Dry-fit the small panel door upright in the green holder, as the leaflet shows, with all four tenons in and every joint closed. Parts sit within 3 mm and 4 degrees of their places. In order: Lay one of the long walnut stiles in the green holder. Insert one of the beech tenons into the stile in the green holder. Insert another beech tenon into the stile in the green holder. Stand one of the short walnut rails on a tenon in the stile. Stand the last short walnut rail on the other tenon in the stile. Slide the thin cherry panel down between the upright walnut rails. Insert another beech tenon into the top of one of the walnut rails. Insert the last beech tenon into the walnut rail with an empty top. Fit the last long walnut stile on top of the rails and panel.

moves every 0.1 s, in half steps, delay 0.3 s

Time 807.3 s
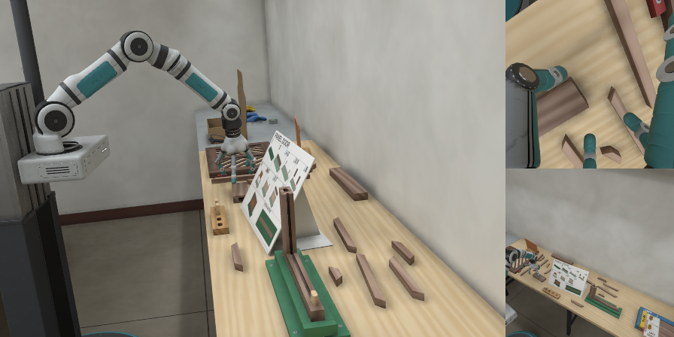C516 R473645747501598518598496518096t500444647i612464629m533546647r467545646l390464632e400520701

R502494478487508500500
R502494483490506499500
R503494485493506499500
R502492487493504499500
R501494490496502500500
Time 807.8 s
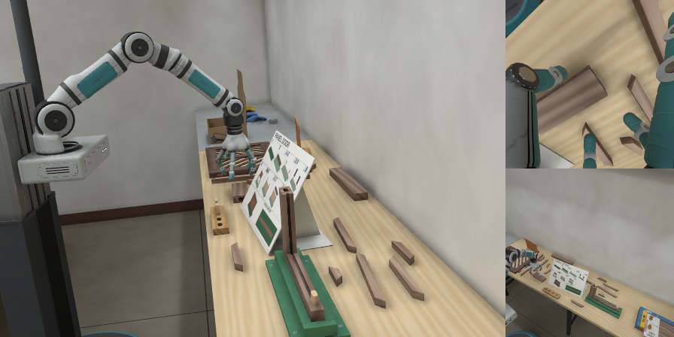C516 R474644741500600505599500511096t500444647i612464629m533546647r467545646l390464632e400520702

R499496494497502499500
R498498496
R497498499500500500500
hold
hold
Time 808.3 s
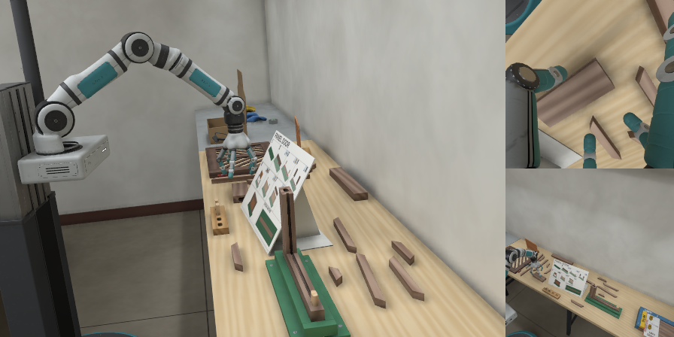C516 R475643738500600500600500507096t500444647i612464629m533546647r467545646l390464632e400520702

hold
hold
R497498495
hold
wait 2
R499504498t500502500m499498500r501498501
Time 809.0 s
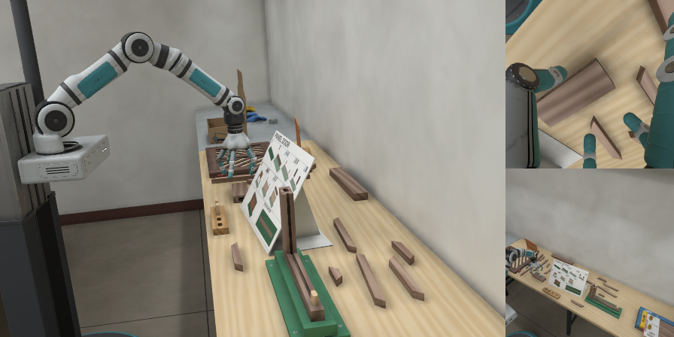C516 R475643737500600500600500507096t500444647i612464629m533546647r467545646l390464632e400520702

R498512496t500505500m497496500r503496501
R496524497t500505500r503496500
R497534499t500505500m497496500r503496500
R497542499t500505500m497496500r503496500
R499544498t500505500m497496500r503496500
R499540498t500505500m497496500r503496500
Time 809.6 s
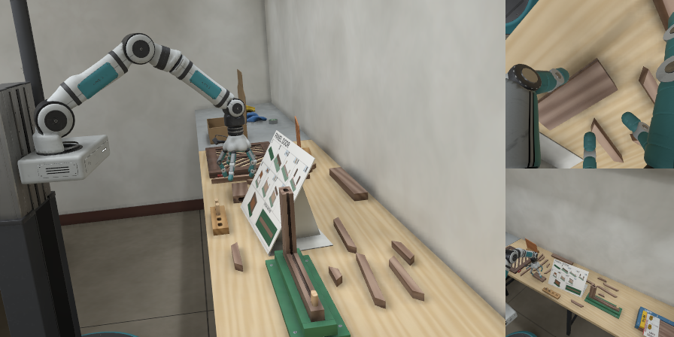C516 R475647737500600500600500507088t500448647i612464629m530542647r469542647l390464632e402523703

R499532498t500505500m497495500r503496500
R496524497t500505500m497495500r503496500
R496516497t500505500m497495500r503496500
R499510498t500505500m497495500r503496500
R499506498t500505500m499499500r503496500
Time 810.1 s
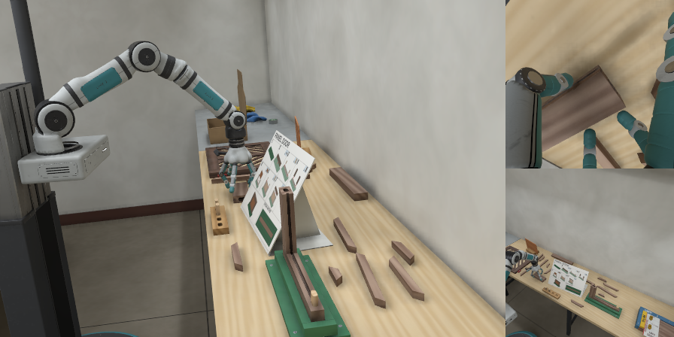C516 R475658737500600500600500507074t500456647i612464629m526537647r473537647l390464632e405529704

Rt500501500m499499500r500499500
Rt500517494i498501502m491487495r508487495l500501500
Rt500532484i494502505m482475487r517475488l502502502
Rt500542473m477467479r522467479l505503505
Rt500540474i494502505m481469481r519468480l506503505
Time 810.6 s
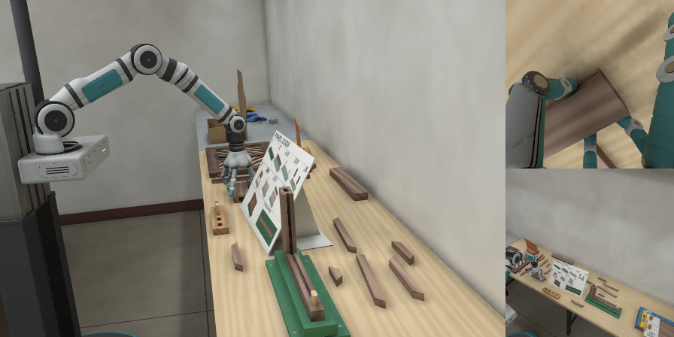C516 R475660737500600499600500507065t500461647i612464629m524533647r476534647l389463631e405530705

Rt500541474i494502505m484468482r516466481l506503505
Rt500540475i494502505m485467482r513465482l506503505
R497492499i494502504m486466481r512464481l506503505
R497486499i494502504r511464481l505503504
R499476498i494502504m487466481
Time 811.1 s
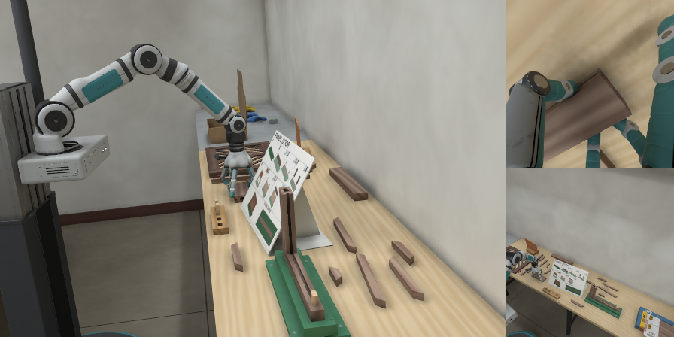C516 R475661737500600500600500507056t500464645i605466636m517531645r484533645l395465636e405530705

R498466496i493502504r510463481
R494454489
R490444482500502500500m488466482r509463482
R484436466500504500500i497501501r508463482
R478430451498506501500i497501501m489466483
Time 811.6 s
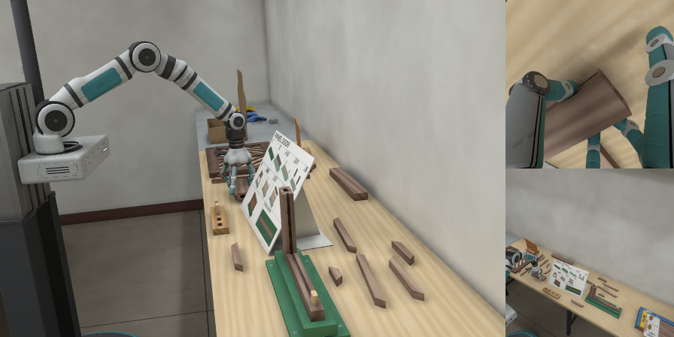C516 R475655737500600500600500507056t500464645i595469643m518531645r484533645l400465639e403525703

R473426437498510501500i497501501r507462482
R470426428499512503500
R469428419499512503500i499500501m490466483r506462482
R469430414498514501500
R471432413498514501500m491466484r505462482
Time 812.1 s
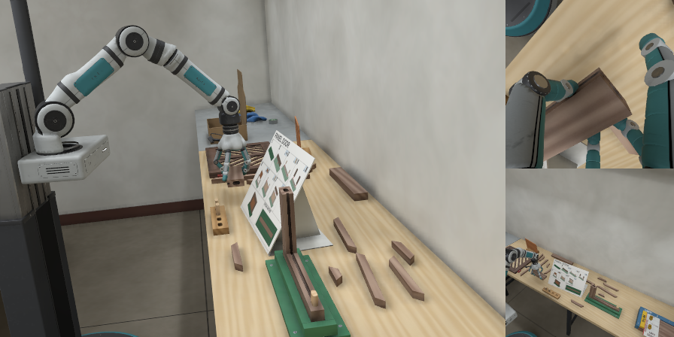C516 R470638725500600500600500501056t500464645i590471645m518531645r484533646l400465639e394509694

R471436413498516501500m492466484r504461482
R473440417499516498500
R474446423499518494500m493466484r503461482
R477452433499518485500
R479458441498518476500m494466484r502461482
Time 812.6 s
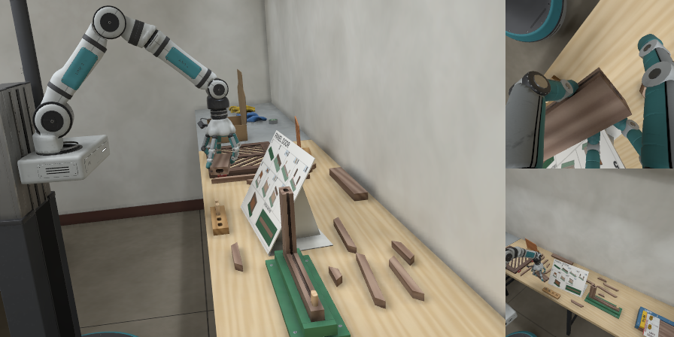C516 R462620702499600500599501487056t500464645i589471645m518531645r483533646l400465639e381495682

R479462445498518471500
R481466449500518470500m495466485r501460482
R486468449500518470500
R487466448502520470500m496466485r500460482
R485466444502520470500
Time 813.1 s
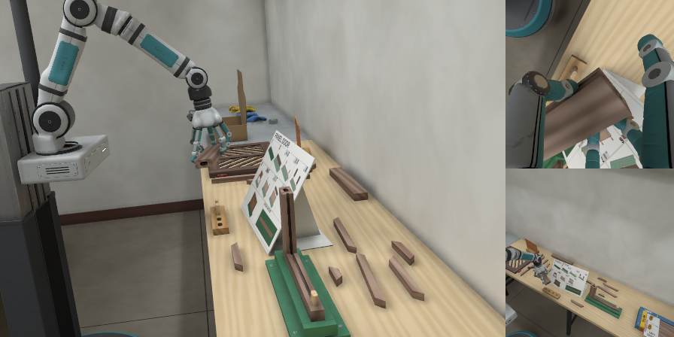C516 R457608686519598499594482471056t500464645i589471645m519531645r483532646l400465639e362485675

R485466444503520471500m497465485r499460482
R487470448503520473500
R491474455504518477500
R495482466501514486500
R496488477501508493500m498465485r498460482
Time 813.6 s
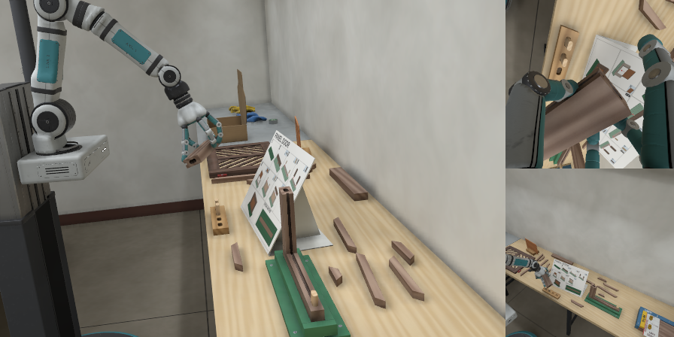C516 R455600671545589495578458454056t500464645i589471645m519530645r483532646l400465639e345481671

R498492488501504497500
hold
R499498498
Rm499465485r497461483
hold
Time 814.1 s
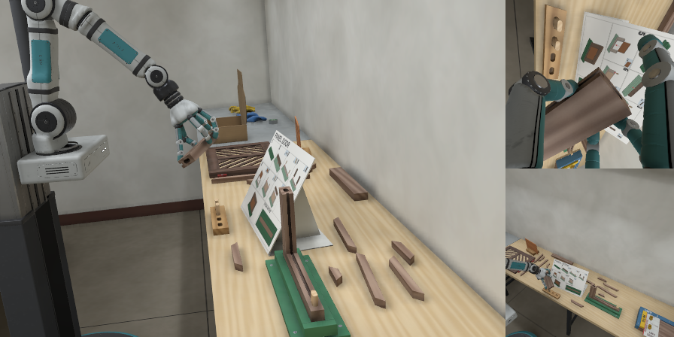C516 R454596665553585492569452446056t500463645i589471645m519530645r483532646l400465639e340481671

hold
B501497500
Rm499464485r496461483 B504487500
B509474500
B513461500
